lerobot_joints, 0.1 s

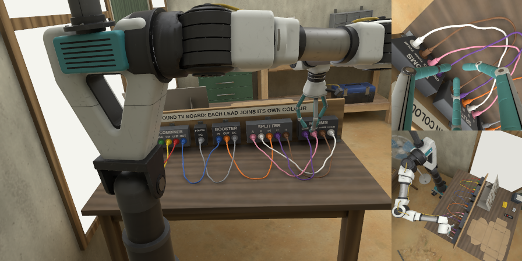R joints 73 63 -88 91 79 -68 -96, 618 -444 129, 16 4 -99, -57 82 -6, 28, tips 0 -20 200, 18 10 199, -17 10 199. Torso joints 485. Base. Camera -497 -338 616, 87 29 -40, 27 -96 -11
{"j1.pos": 73.3, "j2.pos": 62.8, "j3.pos": -87.7, "j4.pos": 90.7, "j5.pos": 79.1, "j6.pos": -68.4, "j7.pos": -96.0, "grip.pos": 16, "thumb_x.pos": 0.0, "thumb_y.pos": -20.3, "thumb_z.pos": 199.6, "index_x.pos": 17.9, "index_y.pos": 9.9, "index_z.pos": 199.3, "middle_x.pos": -17.2, "middle_y.pos": 9.7, "middle_z.pos": 199.3, "t1.pos": 485.0, "forward.pos": 0.0, "left.pos": 0.0, "turn_left.pos": 0.0}

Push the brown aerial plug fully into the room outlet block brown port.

{"j1.pos": 73.5, "j2.pos": 58.8, "j3.pos": -88.4, "j4.pos": 78.0, "j5.pos": 82.0, "j6.pos": -67.9, "j7.pos": -106.7, "grip.pos": 16, "thumb_x.pos": 0.0, "thumb_y.pos": -20.3, "thumb_z.pos": 199.2, "index_x.pos": 18.1, "index_y.pos": 10.2, "index_z.pos": 199.4, "middle_x.pos": -17.6, "middle_y.pos": 9.7, "middle_z.pos": 199.3, "t1.pos": 485.3, "forward.pos": 0.0, "left.pos": 0.0, "turn_left.pos": 0.0}
